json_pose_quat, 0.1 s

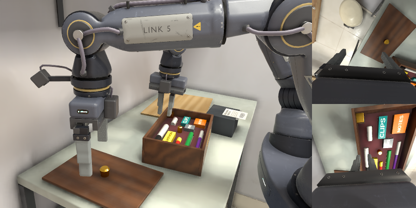R 509 5 120, 5 -1 -100, -100 4 -5, 21. L 571 353 159, 0 0 -100, 23 -97 0, 110. Base. Camera 361 717 416, 23 -91 -35, -96 -26 5
{"right": {"position": [0.509, 0.005, 0.120], "rotation": [0.015, -0.692, 0.722, -0.021], "gripper": 0.021}, "left": {"position": [0.571, 0.353, 0.159], "rotation": [0.002, 0.993, 0.118, -0.002], "gripper": 0.110}, "base": [0.000, 0.000, 0.000]}

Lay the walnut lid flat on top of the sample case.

{"right": {"position": [0.524, -0.041, 0.134], "rotation": [0.013, -0.691, 0.722, -0.019]}, "left": {"position": [0.581, 0.326, 0.141], "rotation": [0.002, 0.981, 0.196, -0.002], "gripper": 0.070}}
